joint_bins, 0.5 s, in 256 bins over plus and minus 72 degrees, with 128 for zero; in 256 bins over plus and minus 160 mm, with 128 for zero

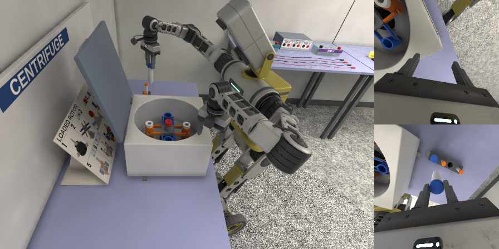R joints 123 71 -103 99 -77 107 7, 399 -385 1051, 0 0 -100, 37 -93 0, 34. L joints 115 51 -92 134 -67 92 -63, 289 160 1002, 0 0 -100, -57 82 0, 80. Torso joints 358. Base. Camera 644 703 1585, -32 -70 -64, -94 34 10

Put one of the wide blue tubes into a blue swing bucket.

133 108 132 142 145 123 163 70 128 128 128 128 128 128 128 186 128 128 128 128
